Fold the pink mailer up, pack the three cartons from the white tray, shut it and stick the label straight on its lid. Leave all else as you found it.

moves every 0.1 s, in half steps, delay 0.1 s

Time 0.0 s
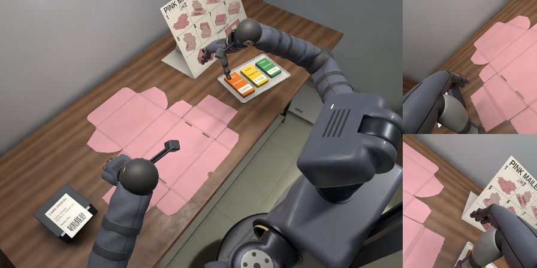C555 R512680444500600500428500569096t515488623i521606624m504606625r487607622l472604602e598671440 L453675334500600500572500431096t515512623i521394624m504394625r487393622l472396602e448661247

hold
R500496500 L500496500
R500488500e500488500 L500488500e500488500
R500476500e500476500 L500476500e500474500
R500464500e502464501 L500464500e498462499
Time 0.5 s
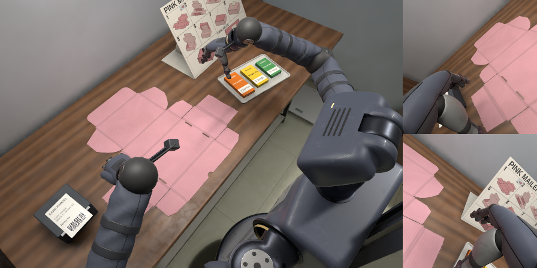C555 R511679444500600500428500569096t515488623i521606624m504606625r487607622l472604602e598670440 L453674334500600500572500431096t515512623i521394624m504394625r487393622l472396602e448660247

R501456498e500456500 L503456499e500458500
R501446498e497452501 L500446500e498454504
R500452500e497458501 L500454500e498460504
R500462500e498464499 L500464500e499466502
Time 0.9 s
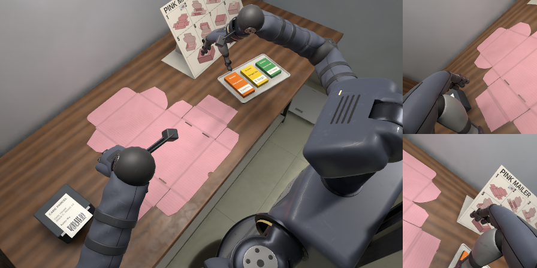C555 R512668443500600500428500569096t515488623i521606624m504606625r487607622l472604602e598661440 L453663334500600500572500431096t515512623i521394624m504394625r487393622l472396602e448651247

R500462500e500462500 L500460500e500460500
R500460500e500460500 L500458500e500458500
R502462501e500462500 L501462498e500462500
R500462500e500462500 L501462498e500462500
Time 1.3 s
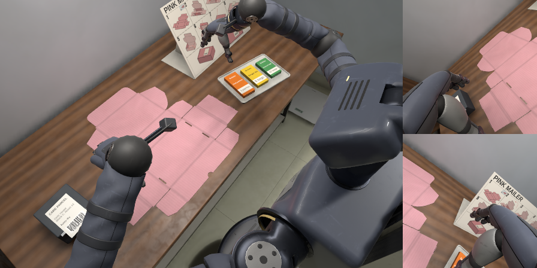C555 R512660443500600500428500569096t515488623i521606624m504606625r487607622l472604602e598653440 L453655334500600500572500431096t515512623i521394624m504394625r487393622l472396602e448643247

R500462500e500460500 L500462500e501460498
R500462500e500462500 L500462500e500462500
R500460500e500462500 L500460500e500462500
R500462500e500462500 L500462500e500462500
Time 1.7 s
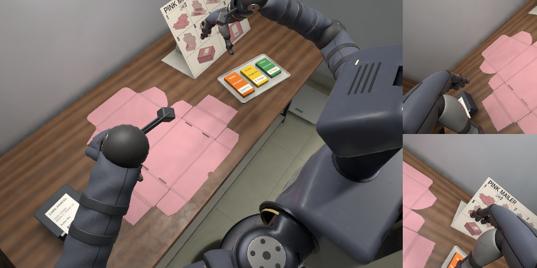C555 R512651444500600500428500569096t515488623i521606624m504606625r487607622l472604602e598645440 L453646334500600500572500431096t515512623i521394624m504394625r487393622l472396602e448635247

R500464500e500464500 L500464500e500464500
R500464500e500464500 L500464500e500464500
R500464500e500464500 L500464500e500464500
R500466500e500464500 L500466500e500464500
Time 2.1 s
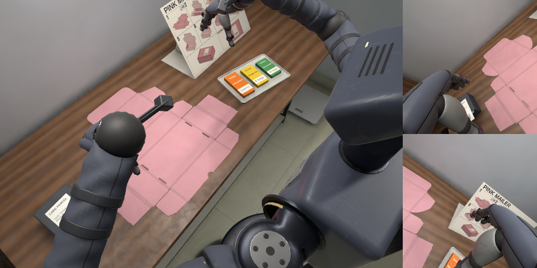C555 R511644444500600500428500569096t515488623i521606624m504606625r487607622l472604602e598637440 L453639334500600500572500431096t515512623i521394624m504394625r487393622l472396602e448627247

R500464500e502464501 L500464500e500462500
R500466500e500466500 L500466500e500466500
R500472500e503470499 L500472500e501470498
R501484498e504476500 L502484501e500474496
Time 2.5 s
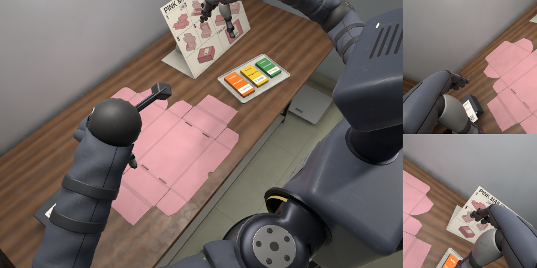C555 R511637444500600500428500569096t515488623i521606624m504606625r487607622l472604602e598629440 L453632334500600500572500431096t515512623i521394624m504394625r487393622l472396602e448619247

hold
hold
L500498500
hold
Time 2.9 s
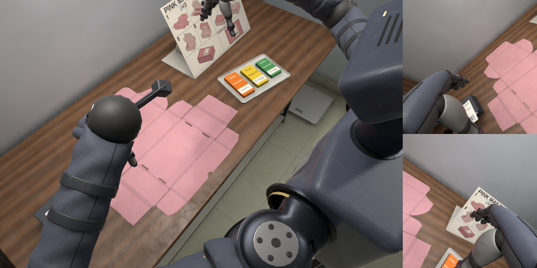C555 R512635443500600500428500569096t515488623i521606624m504606625r487607622l472604602e599626440 L453630334500600500572500431096t515512623i521394624m504394625r487393622l472396602e448616247

hold
hold
R500498500 Li501500500r500505501
Lm501500500r500528499l501515506
Li502500500m502500500r501560478l505546502
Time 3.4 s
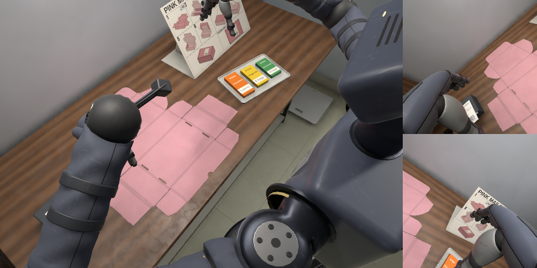C555 R512635443500600500428500569096t515488623i521606624m504606625r487607622l472604602e598626440 L453630334500600500572500431096t515512623i521394624m504394625r488394622l472396602e448616247

Lr502559452l507563478
Lr504534448l506547454
Ll503519457
Lr500500488l500501478
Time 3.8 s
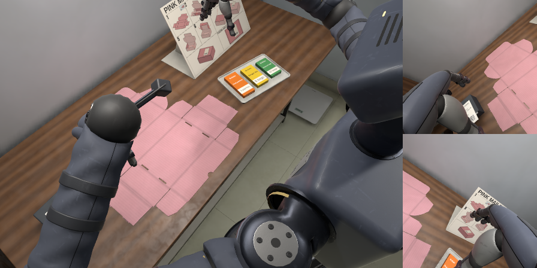C555 R511635443500600500428500569096t515488623i521606624m504606625r487607622l472604602e598626440 L453630334500600500572500431096t515512623i523394624m506394625r490460579l478460583e448616247

Lr500500497l501500496
L500500500l501500498
L499504506500506500500r500500499
L501514521501514498500l500499498
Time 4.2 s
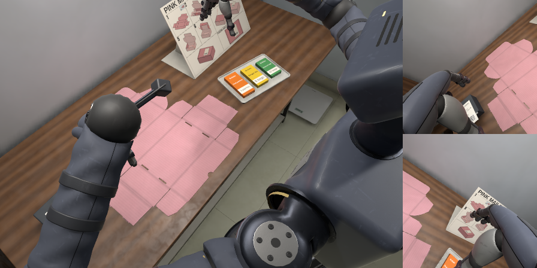C555 R511635443500600500428500569096t515488623i521606624m504606625r487607622l472604602e598626440 L453630334500600500572500430096t515512623i523394624m506394625r490460567l479462561e448616247

L501526538501526494500
Re500498500 L500538555503536493500e491530522
L498550568508544493500e493540523
L498560577512548494500e493548523
